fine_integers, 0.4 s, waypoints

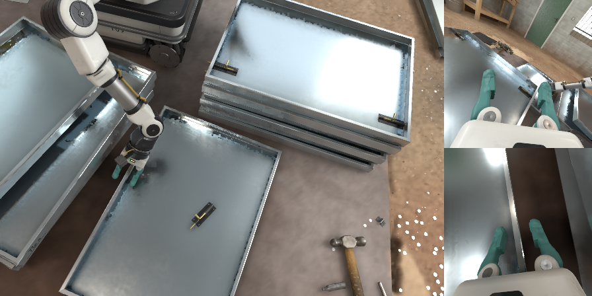R 161 -641 33, -28 -64 -72, -96 13 26, 38. L 418 -82 345, 40 -91 -7, -89 -41 20, 72. Camera 418 -914 941, 1 44 -90, 97 20 10
16053,-64084,3302,16760,-17250,3663,3800,41804,-8206,34531,16249,-8417,13289,7200

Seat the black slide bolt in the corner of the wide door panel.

19203,-64455,7302,18042,-16151,4884,3800,41848,-8187,34458,16237,-8411,13296,7200
